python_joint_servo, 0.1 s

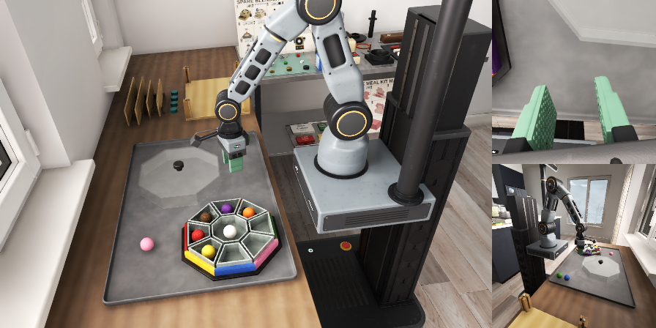R joints 7 12 134 1 34 -23, 378 -36 91, 1 1 -100, 27 -96 -1, 40. Torso joints 434. Base. Camera 419 869 753, -7 -80 -59, -99 12 -5
arm.servo_j([0.118, 0.206, 2.338, 0.018, 0.592, -0.407])
arm.gripper.move(0.040)
torso.move(0.434)
base.move(0.000, 0.000, 0.000)

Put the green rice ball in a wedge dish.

arm.servo_j([0.299, 0.202, 2.347, 0.006, 0.589, -0.579])
